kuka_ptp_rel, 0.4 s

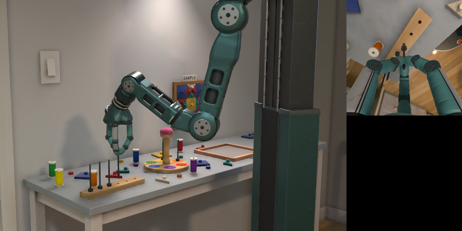R joints 29 6 120 -16 -89 -160, 389 -203 131, 0 0 -100, -59 81 0, 0, tips 0 -8 152, 6 3 152, -8 5 152. Torso joints 696. Base. Camera 650 1326 481, -28 -95 -15, -96 28 1

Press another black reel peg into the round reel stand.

PTP_REL {A1 9.50, A2 -1.92, A3 6.10, A4 0.93, A5 -3.53, A6 -2.09}
GRIP(0.1)
